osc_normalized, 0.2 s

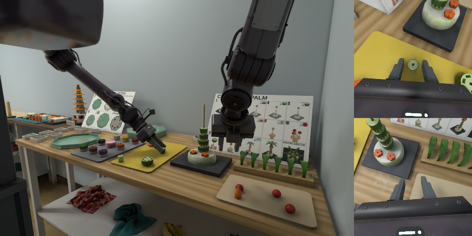R 330 -401 902, 56 13 -82, 23 -97 0, 36. L 470 -94 814, 18 -69 -70, -97 -26 0, 41. Base. Camera -249 -471 1095, 91 38 -18, 39 -92 0

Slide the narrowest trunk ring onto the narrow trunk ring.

[0.000, 0.000, 0.000, 0.000, 0.000, 0.000, 0.34, 0.001, -0.005, -0.008, 0.000, 0.000, 0.000, 0.25, 0.000, 0.000, 0.000]
